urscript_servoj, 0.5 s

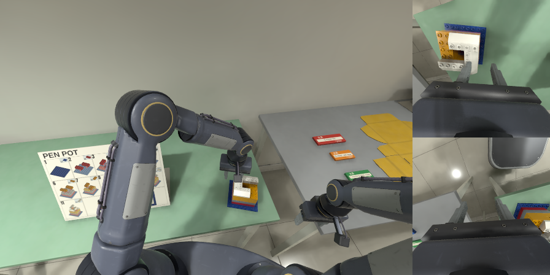R joints 7 10 -19 135 -30 30 -3, 277 -324 114, 0 0 -100, -5 100 0, 66. L joints -30 52 8 93 -30 50 54, 423 -63 118, 1 -2 -100, 7 100 -2, 44. Torso joints 507. Base. Camera 49 7 759, 67 7 -74, 10 -99 0
servoj([0.1205, 0.1787, -0.3395, 2.3520, -0.5247, 0.5213, -0.0523]) # right
rq_move(101) # right
servoj([-0.5218, 0.9115, 0.1424, 1.6301, -0.5153, 0.8652, 0.9384]) # left
rq_move(152) # left
set_torso([0.507])
set_base([0.000, 0.000, 0.0000])

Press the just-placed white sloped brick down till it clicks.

servoj([0.1191, 0.1753, -0.3383, 2.3500, -0.5230, 0.5271, -0.0527]) # right
servoj([-0.5331, 0.9225, 0.1360, 1.6155, -0.5146, 0.8888, 0.9421]) # left
rq_move(154) # left
set_torso([0.506])
set_base([0.000, 0.000, 0.0002])
